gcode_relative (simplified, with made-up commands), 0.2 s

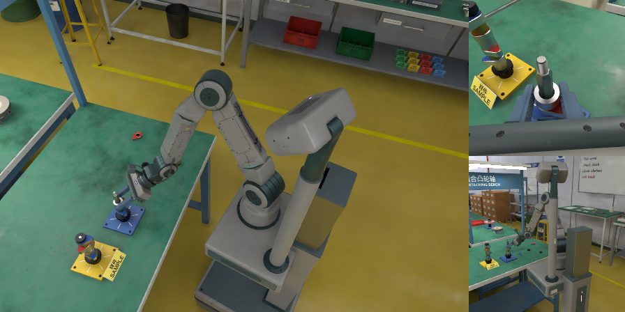R 510 245 128, 50 68 -53, 80 -60 -1, 35. Base. Camera -97 639 1221, 25 -57 -79, -88 -46 6

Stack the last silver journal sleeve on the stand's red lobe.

G91 G1 X-4.0 Y-5.7 Z3.1 A-0.2 B0.2 C0.0 S56.7
